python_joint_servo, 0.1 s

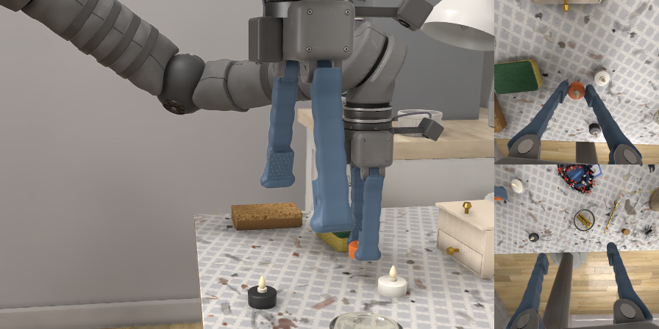R joints 77 17 -78 97 121 -123 97, 492 -1 190, 0 0 -100, 40 -92 0, 124. L joints 43 35 -43 88 95 -125 86, 565 273 48, 2 0 -100, 17 -99 0, 35. Camera 517 -479 321, -15 97 -21, 99 15 0
right.servo_j([1.342, 0.288, -1.361, 1.685, 2.116, -2.154, 1.699])
right.gripper.move(0.124)
left.servo_j([0.753, 0.607, -0.752, 1.527, 1.658, -2.176, 1.509])
left.gripper.move(0.035)

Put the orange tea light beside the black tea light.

right.servo_j([1.343, 0.288, -1.361, 1.685, 2.116, -2.154, 1.700])
left.servo_j([0.654, 0.711, -0.775, 1.790, 1.735, -2.211, 1.694])
left.gripper.move(0.033)
